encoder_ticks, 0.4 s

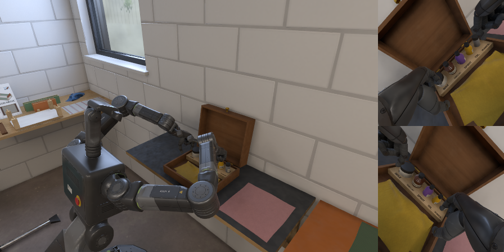R joints 125 64 -99 107 84 -67 34, 546 -278 127, 0 1 -100, 98 22 0, 30, tips 15 15 124, 15 78 125, 6 44 74, -9 41 66, -21 39 59. L joints 129 9 -103 91 81 -69 75, 544 -71 126, 0 0 -100, -98 20 0, 30, tips 15 -16 124, 15 -78 125, 6 -43 74, -10 -41 66, -21 -39 59. Torso joints 162. Base. Camera -222 -926 861, 60 65 -46, 72 -69 -3
3466,2772,926,3270,3000,1286,2437,30,15,15,124,15,78,125,6,44,74,-9,41,66,-21,39,59,3512,2150,875,3088,2967,1263,2905,30,15,-16,124,15,-78,125,6,-43,74,-10,-41,66,-21,-39,59,162,0,0,2048

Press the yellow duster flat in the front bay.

3450,2799,940,3279,3044,1317,2358,30,15,16,124,15,78,125,6,43,73,-9,41,66,-22,39,59,3499,2197,867,3174,2898,1316,2946,30,15,-15,124,15,-79,125,6,-43,75,-10,-41,65,-22,-40,58,162,0,0,2048
